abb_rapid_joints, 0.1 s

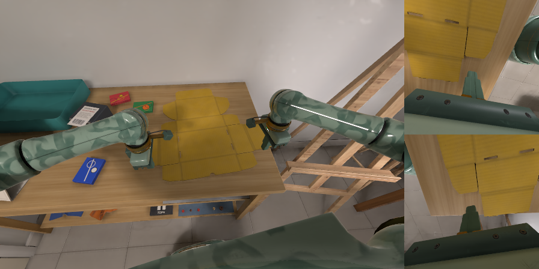R joints 45 60 -56 110 99 -106 -14, 403 -326 72, -3 -1 -100, 100 1 -3, 0. L joints 71 28 -87 100 100 -103 8, 425 100 69, -3 0 -100, -99 12 3, 0. Torso joints 358. Base. Head -13 53. Camera 131 -17 587, 59 -14 -80, -23 -97 0
T_ROB_R: MoveAbsJ [44.8,60.2,-55.7,109.8,98.6,-106.4,-13.8], vmax, fine, tool0;
T_ROB_R: g_MoveTo 0.0;
T_ROB_L: MoveAbsJ [70.6,28.3,-87.3,100.1,100.0,-102.9,7.7], vmax, fine, tool0;
T_ROB_L: g_MoveTo 0.0;
Set_torso [358.1];
Set_base [0.0,0.0,0.0];
Set_head [-13.2,52.7];

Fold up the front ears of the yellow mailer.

T_ROB_R: MoveAbsJ [43.0,58.9,-56.0,108.3,95.8,-104.4,-15.2], vmax, fine, tool0;
T_ROB_R: g_MoveTo 18.0;
T_ROB_L: MoveAbsJ [68.7,27.5,-87.6,98.3,97.5,-101.3,6.3], vmax, fine, tool0;
T_ROB_L: g_MoveTo 19.0;
Set_base [0.1,-0.1,0.0];
